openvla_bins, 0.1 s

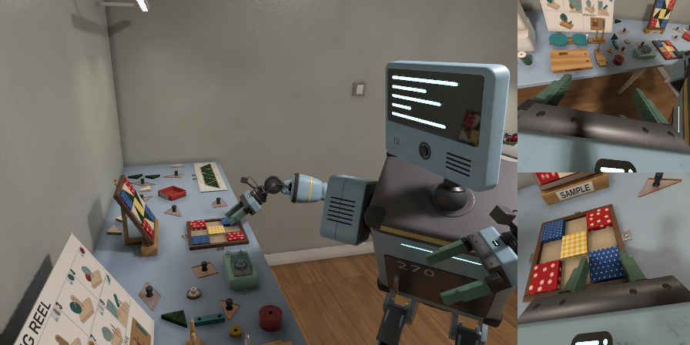R -110 174 1416, -79 61 0, -24 -30 92, 56. L 332 189 674, -82 45 35, 21 -33 92, 110. Base. Camera 637, 0 -95 -31

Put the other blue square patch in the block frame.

128 128 129 128 128 128 118 128 128 128 128 128 128 255 128 128 128
